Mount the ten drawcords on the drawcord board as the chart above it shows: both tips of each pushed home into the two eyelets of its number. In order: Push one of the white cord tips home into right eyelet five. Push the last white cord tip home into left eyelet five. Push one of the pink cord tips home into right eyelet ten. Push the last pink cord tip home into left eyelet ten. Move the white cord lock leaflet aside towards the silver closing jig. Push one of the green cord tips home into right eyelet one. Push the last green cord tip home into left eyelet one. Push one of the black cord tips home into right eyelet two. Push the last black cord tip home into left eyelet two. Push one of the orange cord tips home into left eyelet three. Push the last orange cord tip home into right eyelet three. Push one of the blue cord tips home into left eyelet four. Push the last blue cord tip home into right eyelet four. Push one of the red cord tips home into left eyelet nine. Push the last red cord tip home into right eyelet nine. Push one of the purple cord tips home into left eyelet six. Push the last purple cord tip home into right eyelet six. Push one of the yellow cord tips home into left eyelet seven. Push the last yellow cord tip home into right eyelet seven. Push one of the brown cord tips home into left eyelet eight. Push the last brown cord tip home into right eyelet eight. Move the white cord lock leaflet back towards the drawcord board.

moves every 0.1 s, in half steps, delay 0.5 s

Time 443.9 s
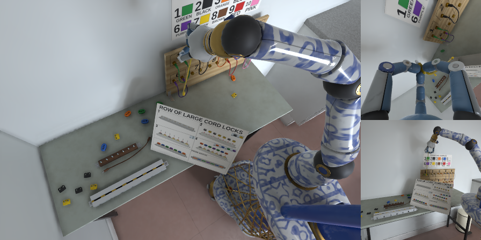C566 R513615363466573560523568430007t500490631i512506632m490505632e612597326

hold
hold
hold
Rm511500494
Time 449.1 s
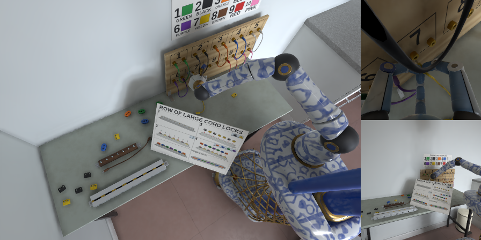C566 R528723408495564577571557458006t500492630i512505633m489505633e598636360

R502500502502504500500
R503502504502508500500
R501502506502510500500
R501502508502508500500
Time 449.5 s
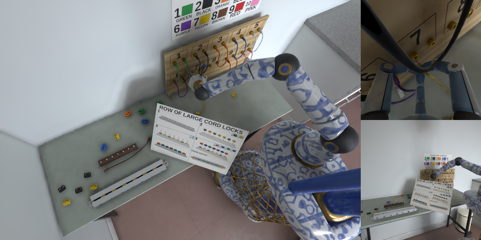C566 R528723408495564577571557458006t500492630i512505633m489505633e598636360

R499502508
R496500511
R494500511
R494500511
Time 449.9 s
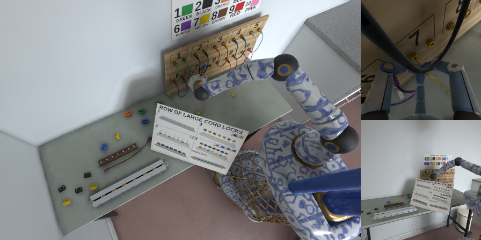C566 R528723408498563577569557456006t500492630i512505633m489505633e597637360

R496498511
R497498510
Rm510495493
R499500506
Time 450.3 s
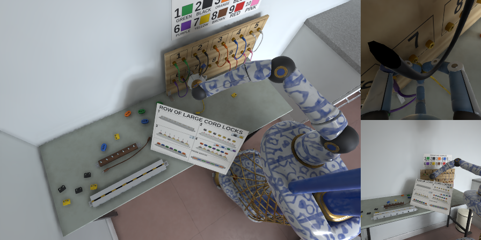C566 R528723410500563578568557454006t500492630i512506633m489505633e596639359

hold
hold
R501500504i491495494
R502500502t500497501i495498496m505498496
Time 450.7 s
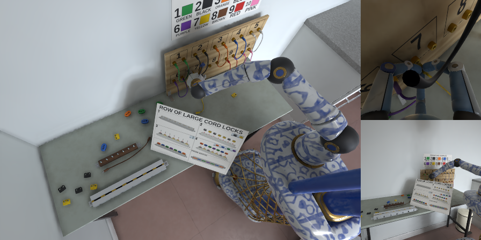C566 R527723411500563578568557454005t500493629i512506633m489506633e596639359

R502500500t500491502i501501498m498502498
Rt500488503i505504499m494504499
R502500500505496505500i505504500m494505500
R504502499511490508500i505504501m495504501e511490506
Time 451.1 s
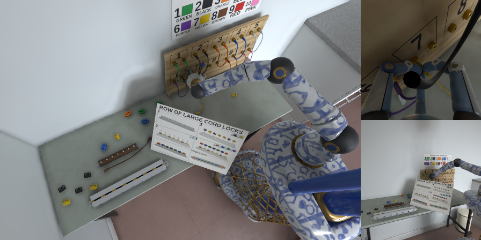C566 R527723411500563578568557454005t500493629i512506633m489505633e596639359

R504502499522484513500i502501501
R504504497529480518500m499500500
R503506495531478520500e503502504
R506506497531478518500
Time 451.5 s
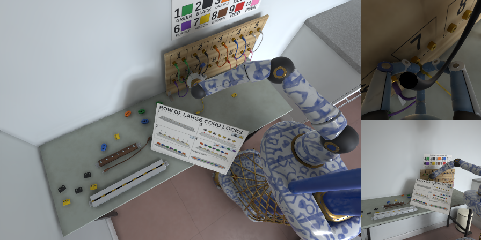C566 R527723411499562578568558455016t500484632i514508631m487507632e596639359

R504506497526482514500
R501504496520488509500t500503500i497499500m503499500
R500502498511494504500t500505500i496498500m504498500
Ri496498500m504498500
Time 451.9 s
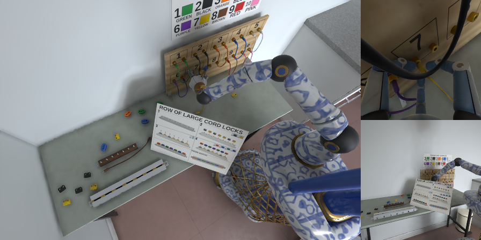C566 R528724411483548586565571473023t500481632i517510633m483510633e597637360

R500500502502500502500t500504500i496497500m504498500
R502500500t500504500i496497500m504498500
R500500500500500500500t500504500i495497500m504498500
Rt500499500i499500500m504497500
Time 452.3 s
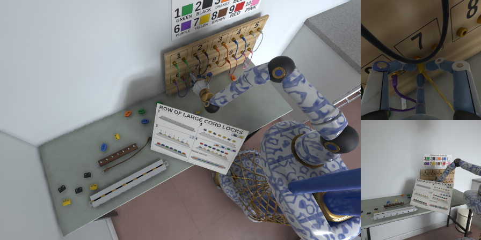C566 R528724411470531590560579493021t500482632i516509633m484509633e596640360

Rt500500499i498499499m501500500
Rt500505496i492495493m507496494
Rt500511493i485491488m513493488
hold
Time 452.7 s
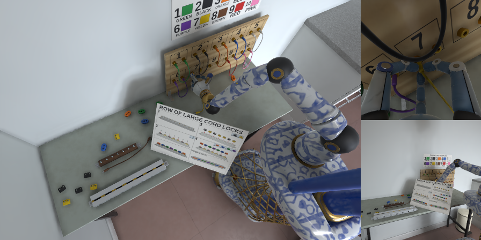C566 R528724411469529591560580494011t500487633i512507633m488507633e596640360

R502500500t500511493m513493490
Rt500512492i485492488m514493489
Rt500514490i483491486m516492487
Ri482490485
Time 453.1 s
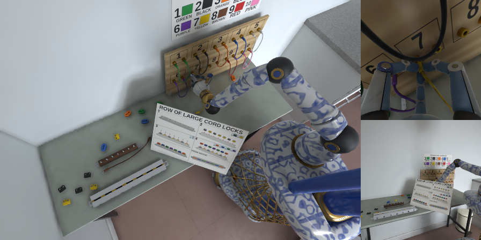C566 R528724411469530590560580494008t500487632i511506633m490505632e596640360

hold
R502504502502498500500t500515490i482490484m517491486
R501506506502498502500
R499506510502498502500
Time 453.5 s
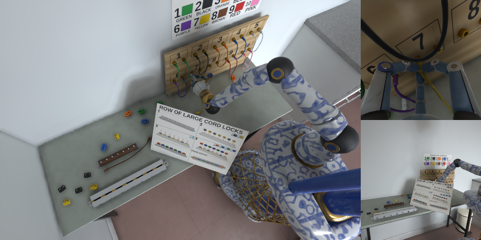C566 R528724411469529591560580494007t500488632i510505632m491504631e596640360

R498504516502498502500
R495504521
R493504523
R493504523
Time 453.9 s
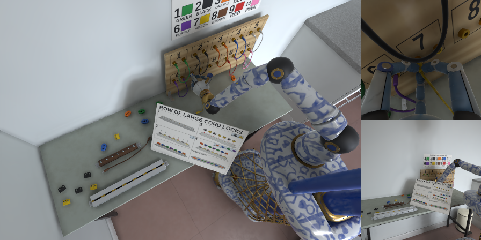C566 R527724411468528591560580496006t500488632i510505632m491504631e596641360

R493506523
hold
hold
hold
